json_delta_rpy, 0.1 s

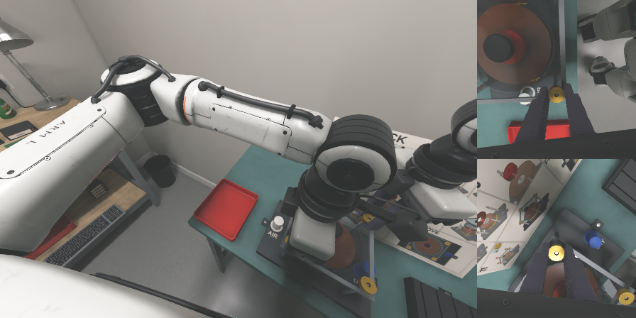R 389 -238 999, 0 0 -100, -98 -18 0, 23. L 290 -60 997, 0 0 -100, -98 18 0, 24. Base. Head 15 45. Camera 149 21 1364, 69 18 -71, 25 -97 0

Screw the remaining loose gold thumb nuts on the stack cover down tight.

{"right": {"grip": 0.28}, "left": {"grip": 0.28}}
